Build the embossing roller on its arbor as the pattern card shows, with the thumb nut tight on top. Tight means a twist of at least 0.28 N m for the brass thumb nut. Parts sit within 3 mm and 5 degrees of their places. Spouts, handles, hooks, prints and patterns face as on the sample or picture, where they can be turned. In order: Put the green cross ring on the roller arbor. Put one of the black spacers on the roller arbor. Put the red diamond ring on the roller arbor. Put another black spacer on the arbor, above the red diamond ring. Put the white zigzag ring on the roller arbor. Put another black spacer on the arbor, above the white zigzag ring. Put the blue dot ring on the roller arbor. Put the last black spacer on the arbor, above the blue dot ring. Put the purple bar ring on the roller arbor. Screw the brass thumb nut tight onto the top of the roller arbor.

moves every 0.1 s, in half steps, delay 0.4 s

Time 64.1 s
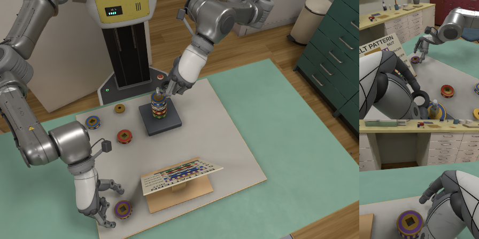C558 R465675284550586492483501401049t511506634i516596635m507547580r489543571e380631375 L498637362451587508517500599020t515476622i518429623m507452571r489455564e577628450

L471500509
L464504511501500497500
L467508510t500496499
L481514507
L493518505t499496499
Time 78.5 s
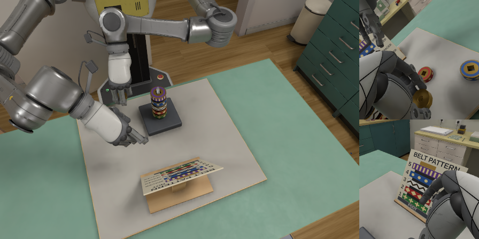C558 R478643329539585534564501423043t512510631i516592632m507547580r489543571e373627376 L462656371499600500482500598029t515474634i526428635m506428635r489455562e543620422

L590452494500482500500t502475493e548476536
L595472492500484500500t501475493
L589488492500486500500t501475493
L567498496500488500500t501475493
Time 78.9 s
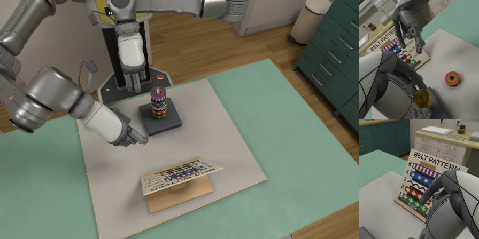C558 R478643329539585534564501423043t512510631i516592632m507547580r489543571e373627376 L476638370500600500470500595029t515474634i526428635m506428635r489454560e552602429

L544500498499492498500t501475492
L522500500t501475492
Lt501475492
Lt501475493
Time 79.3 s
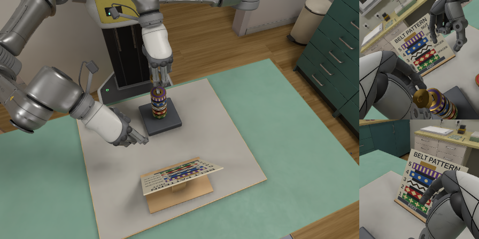C558 R478643329539585534564501423043t512510631i516592632m507547580r489543571e373628376 L493633368499600500460500592029t515474634i526428635m506429635r489453560e560601435

Lt501475493
Lt501475493
Lt501475493
L491498499t501475492
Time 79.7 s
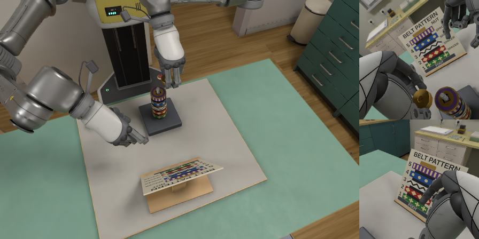C558 R478643329539585534564501423043t512510631i516592632m507547580r489543571e373628376 L499634368500600500457500590029t515474634i526428635m506429635r489453560e563602437

L478500493t501474492
L468504489501500497500t501475492
L465508487t501475493
L473512491499500498500t501475493
L488512496497500499500t501475493
L499512503t501475493
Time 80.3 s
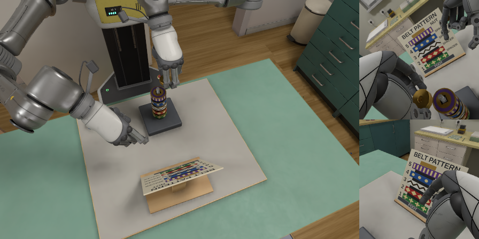C558 R478643329539585534564501423043t512510631i516592632m507547580r489543571e373628376 L496634367500600500457500590029t515474634i526428635m506429635r489453560e559602434

L501512504t501475492
L501512504t501475492
L501514502t501475492
L501512502500508500500t501475493
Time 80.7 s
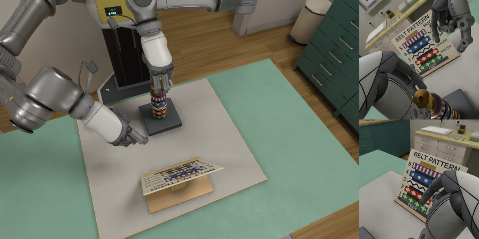C558 R478643329539585534564501423043t512510631i516592632m507547580r489543571e373627376 L491637364502600500457501590029t515474634i526428635m506429635r489453560e556603432

L501504504500520500500t500475493
L500498504500530500500t500475493
L499500503500536500500t500475493e523506517
L500498504500538500500t500475493
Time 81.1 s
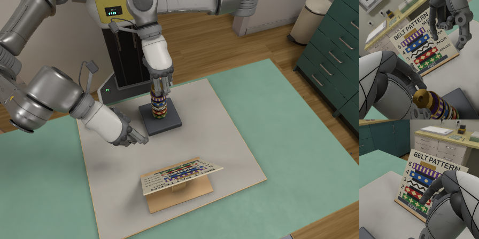C558 R478643329539585534564501423043t512510631i516592632m507547580r489543571e373628376 L491640364502600500458501591029t515474634i526428635m506429635r489453560e557606432

L500498504498538501500t500474492
L501500502499536503500t500475493
L499498503501536502500t500475493
L499498503500526500500t500475493
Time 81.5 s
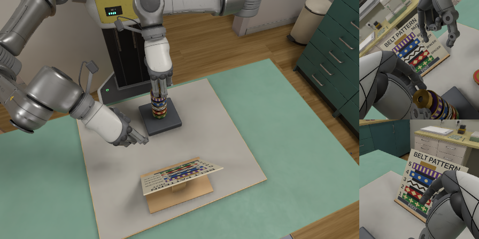C558 R478643329539585534564501423043t512510631i516592632m507547580r489543571e373627376 L491641364502600499479501598029t515474634i526429635m506429635r489453560e562606435

L499498503500512500500t500475493
Lt500475492
Lt500475492
Lt500475492
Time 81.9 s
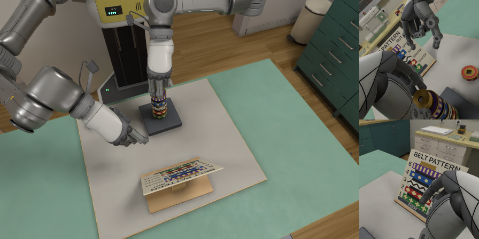C558 R478643329539585534564501423043t512510631i516592632m507547580r489543571e373627376 L491641364502600499505501600029t515474634i526428635m506429635r489453560e566608439

L499500503500502500500t500487497i499507498m500506497
L500500504500504500500t500500501i500501500m500501500
Lt500501500i500499500m500499500
hold
L500500506t500501500i500499500m500499500
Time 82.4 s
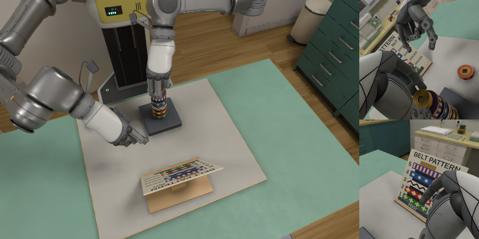C558 R478643329539585534564501423043t512510631i516592632m507547580r489543571e373627376 L491641364502600499508501600029t515474634i526428635m506429635r489453560e566608439

L501498508501500502500t500501500
L502498510t499504500i500495500m500496500
L500498513501498502500t499507499i499491499m500491499r500502505
L501498515t499509500i499487499m501487499r500503507
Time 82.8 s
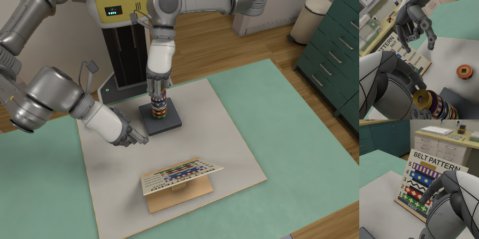C558 R478643329539585534564501423043t512510631i516592632m507547580r489543571e373627376 L491641365502600499509501600033t514476634i526426636m506426635r489453560e566609439

L502496516503498501500t498510500i499487499m501484499r500503507
L488496519503492501500t499506500i500494500m501492500r500501505
L463496522501482502500t500502500m500499500r500500504
L452496526500474500500
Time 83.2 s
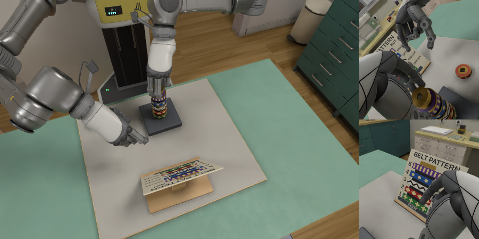C558 R478643329539585534564501423043t512510631i516592632m507547580r489543571e373627376 L491641366500600499509501600046t513481634i526418635m506418635r490455563e567609440

L456496531499472498500m500505500
L472498540499472498500i500501500m500508500
L486498548500472500500m499510500e483486489
L504498545500472500500m499510499e493482498
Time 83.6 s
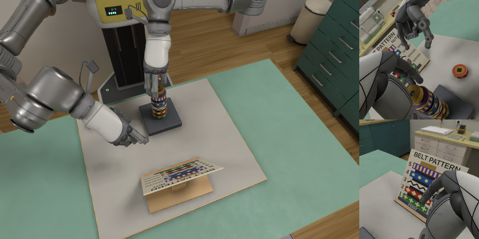C558 R478643329539585534564501423043t512510631i516592632m507547580r489543571e373627376 L487640370499600500500500600065t512488634i525410635m507405635r489457570e566608439

L523498534500472500500m498506499e503478507
L534500522502472499500m499501500e510466515
L539500513502472499500m500497500e511466517
L540498498502478499500
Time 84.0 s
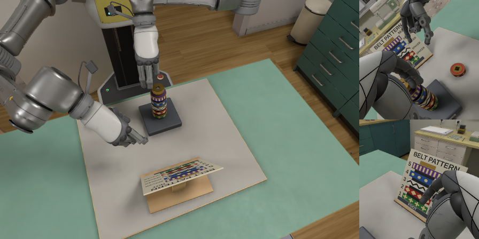C558 R478643329539585534564501423043t512510631i516592632m507547580r489543571e373627376 L481640378500600499479500598061t512488634i525410635m507411635r489457571e560605434

L541498478500488500500m501497500
L533498464
L518500457i501494501
L493502453i502490501
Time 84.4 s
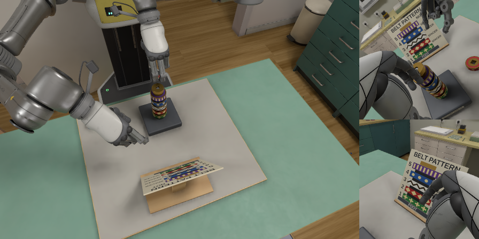C558 R478643329539585534564501423043t512510631i516592632m507547580r489543571e373627376 L488640382500600500460500592060t512488634i525411635m506413635r489457571e561598437

L469502456500502500500i503490501
L447500467i503494500
L437498481i503500500
L442496500i501502500m500501500
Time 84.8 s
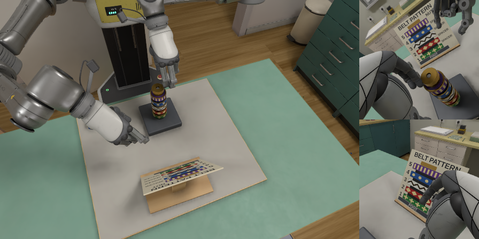C558 R479643330539586534564501423043t512510631i516592632m507547580r489543571e373627376 L495640375500600500456500590058t512488634i523416635m507411635r489457571e563599438

L452498520i500504500m500506500
L465498539i499504500m500508500e485484495
L481498552m499510500e499466509
L504498556m498510499e516468520
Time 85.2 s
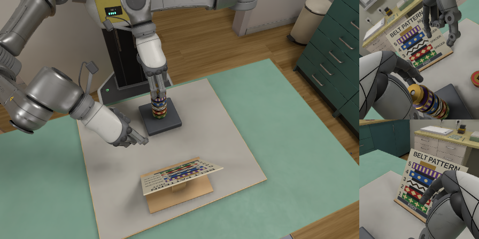C558 R478643329539585534564501423043t512510631i516592632m507547580r489543571e373627376 L484640368500600500456500590066t512488634i527407636m507404635r489457571e553599430

L528498552m498507499e531484527
L546500538
L553500523m500498500
L552500502m500496500
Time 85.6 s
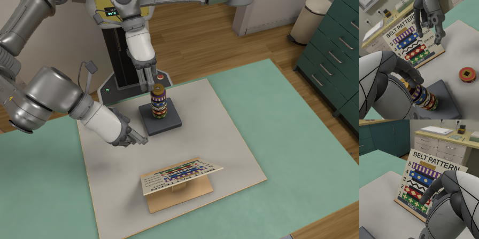C558 R478643329539585534564501423043t512510631i516592632m507547580r489543571e373627376 L479640377500600500457500590060t512488634i526410636m508412635r489457571e552593432

L546500481
L532500465
L517500455i500494500
L495500453i502489500
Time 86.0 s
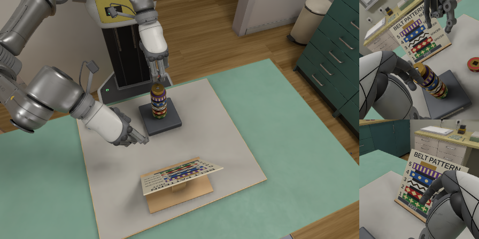C558 R478643329539585534564501423043t512510631i516592632m507547580r489543571e373627376 L488641382500600500457500590059t512488634i526411636m506414635r489457571e560593437

L469500456i503487500
L445500467i503492500
L437498481i503499500
L442496500i501502500m501501500
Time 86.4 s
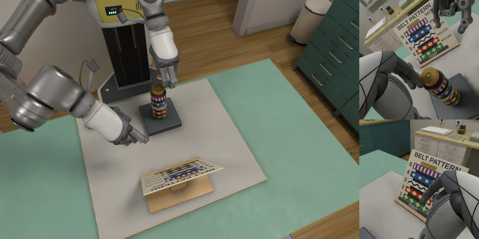C558 R479643330539586534564501423043t512510631i516592632m507547580r489543571e373627376 L495641375500600500456500590057t512488634i523417635m506411635r489457571e563595440

L452496520i500504500e470492482
L465498539i499504500m501508500
L481498552m500510499
L502498557m499511499
